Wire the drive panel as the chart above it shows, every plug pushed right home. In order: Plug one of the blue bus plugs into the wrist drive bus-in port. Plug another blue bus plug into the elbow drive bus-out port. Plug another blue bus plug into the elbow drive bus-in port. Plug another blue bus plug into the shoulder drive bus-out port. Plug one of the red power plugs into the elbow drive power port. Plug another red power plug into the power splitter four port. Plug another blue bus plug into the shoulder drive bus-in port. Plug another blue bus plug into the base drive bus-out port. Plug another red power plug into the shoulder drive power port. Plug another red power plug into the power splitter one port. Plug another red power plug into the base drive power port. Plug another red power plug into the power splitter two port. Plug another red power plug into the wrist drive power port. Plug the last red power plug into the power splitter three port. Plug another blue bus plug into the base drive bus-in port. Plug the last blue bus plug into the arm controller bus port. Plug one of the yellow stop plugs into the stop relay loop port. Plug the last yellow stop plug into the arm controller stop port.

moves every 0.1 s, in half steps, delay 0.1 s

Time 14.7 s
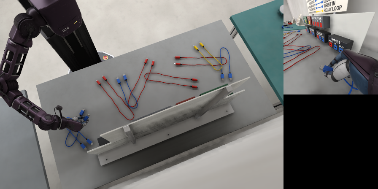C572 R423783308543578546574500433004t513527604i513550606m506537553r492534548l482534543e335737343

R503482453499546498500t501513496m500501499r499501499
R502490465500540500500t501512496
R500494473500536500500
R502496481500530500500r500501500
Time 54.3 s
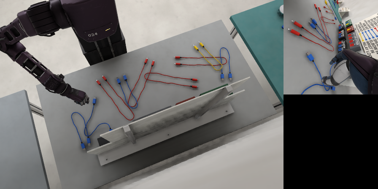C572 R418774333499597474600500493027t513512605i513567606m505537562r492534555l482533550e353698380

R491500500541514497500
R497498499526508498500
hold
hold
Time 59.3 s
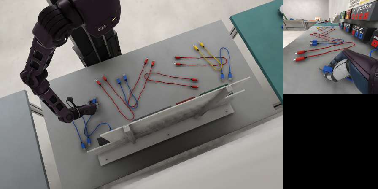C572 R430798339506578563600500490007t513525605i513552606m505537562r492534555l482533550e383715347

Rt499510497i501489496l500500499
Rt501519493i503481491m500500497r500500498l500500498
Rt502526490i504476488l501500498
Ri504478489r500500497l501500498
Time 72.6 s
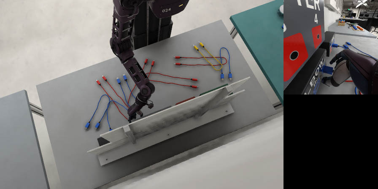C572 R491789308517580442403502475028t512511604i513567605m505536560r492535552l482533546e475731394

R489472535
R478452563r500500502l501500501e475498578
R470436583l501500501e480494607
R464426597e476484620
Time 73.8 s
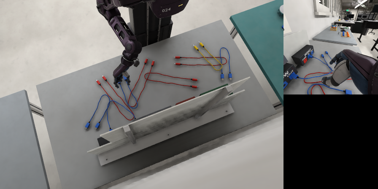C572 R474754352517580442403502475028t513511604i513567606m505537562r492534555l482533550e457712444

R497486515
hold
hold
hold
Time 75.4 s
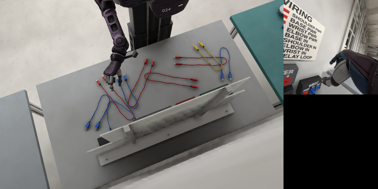C572 R471731337506565424457433439028t513511604i513567606m505537562r492534555l482533550e457709448

R521502498496434603500e505494509
R514526511503436604500e505494509
R502546521512440602500e505496509
R489558530518446596500e504496507
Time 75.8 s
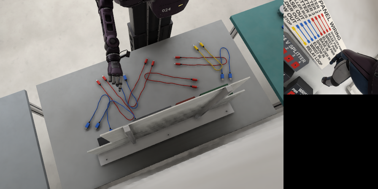C572 R473732338494565424536430438028t513511604i513567606m505537562r492534555l482533550e458707450

R474564538521452586500e501496506
R466562540524458573500e500494504
R463556541526464563500e500496504
R463546537524472551500e500496504
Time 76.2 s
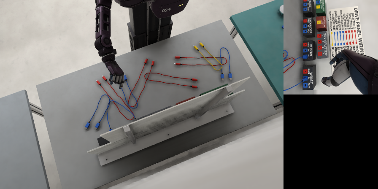C572 R467745346479568430583474450028t513511604i513567606m505537562r492534555l482533550e458707451

R471534531521480537500e501498502
R480522519514488522500e501498502
R491510509
hold
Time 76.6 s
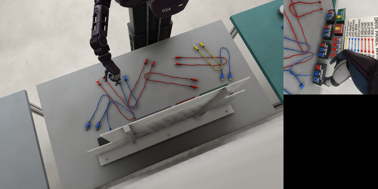C572 R461751351472570435592499460028t513511604i513567606m505537562r492534555l482533550e459706452

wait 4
R504500498
hold
R504500498
hold
hold
B500498500
B500491500
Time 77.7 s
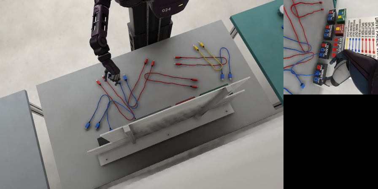C572 R461751351472570435592500460028t513511604i513567606m505537562r492534555l482533550e458706452

B500480501
B500468501
B500457501
B500451501
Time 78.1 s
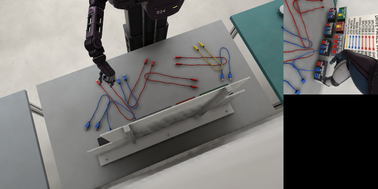C572 R450751347472570435592500460028t513511604i513567606m505537562r492534555l482533550e446706447

B500450501
B500452501
R509498500501500502500 B500457501
B500465501
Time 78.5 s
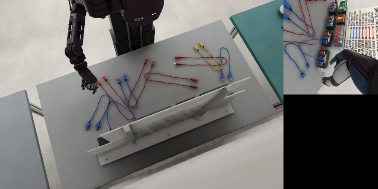C572 R430751339472571435592500460028t513511604i513567606m505537562r492534555l482533550e427706440

B500477501
B500490500
hold
hold
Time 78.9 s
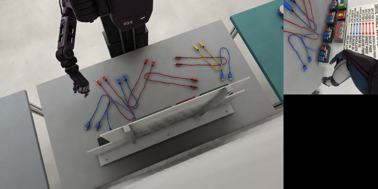C572 R424751337472571435592500460028t513511604i513567606m505537562r492534555l482533550e422706438

hold
hold
hold
hold
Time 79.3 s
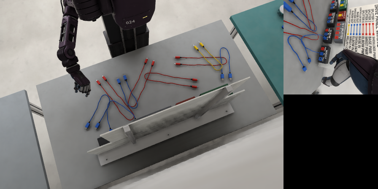C572 R425751337472571435592500460028t513511604i513567606m505537562r492534555l482533550e422706437

hold
hold
R511514481
R518532460
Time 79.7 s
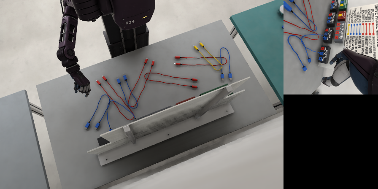C572 R425752336472571435592500460028t513511604i513567606m505537562r492534555l482533550e422707436

R526552437e490542440
R533562427e476538427
R535570424e489544420
R535574424
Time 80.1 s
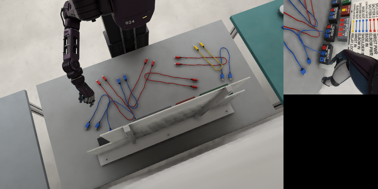C572 R430762325472571435592500460028t513511604i513567606m505537562r492534555l482533550e420713427

R536580425
R534584431
R527584443
R521580458e509522435
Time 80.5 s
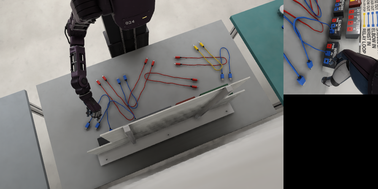C572 R436780309472571435592500460028t513511604i513567606m505537562r492534555l482533550e423724407

R512566476e504512451
R508548489
R504526498
hold
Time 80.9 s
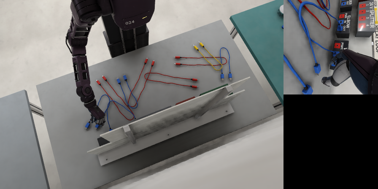C572 R438790306472571435592500460028t513511604i513567606m505537562r492534555l482533550e423726399

hold
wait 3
R500500500
hold
R501498502
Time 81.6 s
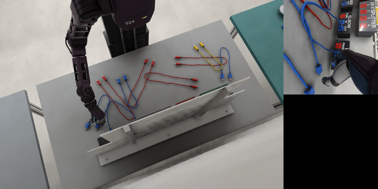C572 R437791306472571435592500460028t513511604i513567606m505537562r492534555l482533550e423726399

hold
hold
hold
R502510499500504500500t500505500i500495500
R501518497500508500500
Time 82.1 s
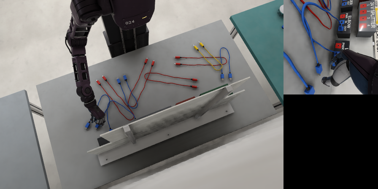C572 R437791306472571435592500460028t513511604i513567606m505537562r492534555l482533550e423726399

R503524496500512500500t500505500i500495500
R503526496498514501500t500504500i500494500
R504526498498510501500t500504500i500494500
R502524499t500504500i500494500
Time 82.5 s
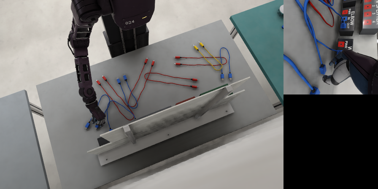C572 R437795305467570437589500454020t513516604i513561606m505537562r492534555l482533550e426727398

R501516497501502502500t500504500i500494500
R500510500t500504500i500494500
Rt500504500i500494500
Rt500504500i501494500
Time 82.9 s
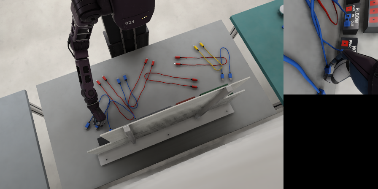C572 R437798305465570438588500452011t513521604i513554606m505537562r492534555l482533550e425727396

Rt500504500i501493499
Rt500504500i501492499
R500502500t500502500i501495499
Rt501508498i502490497r500500499l500500499
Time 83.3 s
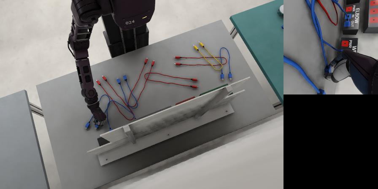C572 R437798305465570438588500452007t513524605i513550606m505537562r492534555l482533550e425727396

Rt501517494i503482492m500500497r500500497l500500498
Rt502524491i505475488
Rt502523491i505476488l501500498
Rt503523491i505475488m500500497r500500498l501501498
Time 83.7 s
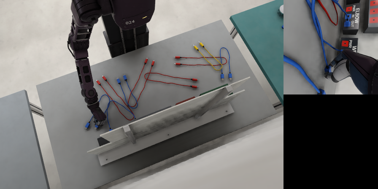C572 R437798305465570438588500452004t513526604i513549606m506537560r492534553l482533549e425727396

Rr500500498
R503496501t503525490i505474487m500500497r500500498l500500498
R503484501502500499500t503525489i506473486m500500497r500500498l500500498
R513466503500496500500t503522491i505476488r500500498e510502524
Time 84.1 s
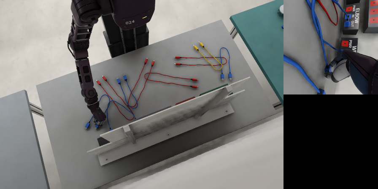C572 R437798305466570438588500452004t513526604i513548606m506537557r492534551l482534546e426727397

R528450511500490500500t502515495i503484493m500500498r500500498l500500498
R553446520500480500500t501511497i502487495m500500498r500501498
R579450532500468500500t501513496i502485494l500501498
R600460539499458498500t501516495i502483493m500501498e487490522
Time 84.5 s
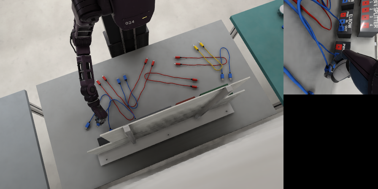C572 R444789308472571435592500460005t513525604i514548606m506537554r492535548l482534544e428727404

R609472541499454498500t502520493i504481492r500501499e485492510
R613482541499454498500t502522492i504478490e490496498
R617490539501454497500t503524490i505476488e495502487
R618496534501454497500t503526489i505474487e501506475
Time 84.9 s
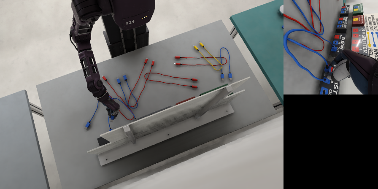C572 R463784315490570430599500486005t513525604i513548606m506538552r492536547l482535543e427726406

R618502530501452497500e505510461
R615510522501452497500
R607518511501452497500i505474486
R585526495502462499500
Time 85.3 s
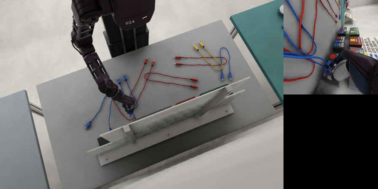C572 R489785321516570431598498521004t513526604i514548606m506538552r492536547l482535543e429729395

R558530477500476500500
R533524476
R515512486
Rt504523491i505477489
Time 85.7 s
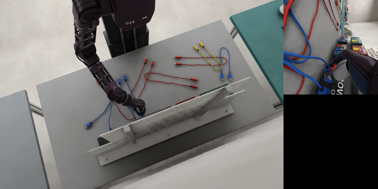C572 R500790318526570434594498535004t512526604i513548606m506538552r492536547l482535543e433730386

Rt503515495i503484494r499501499
Rt503512497i502487496
Ri502487495
hold
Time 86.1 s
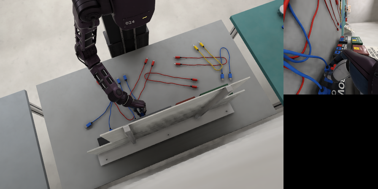C572 R500790317526570434594498535005t513525604i514549606m506538552r491536547l482535543e433730386

R502502499t502513496
hold
R501502502
hold
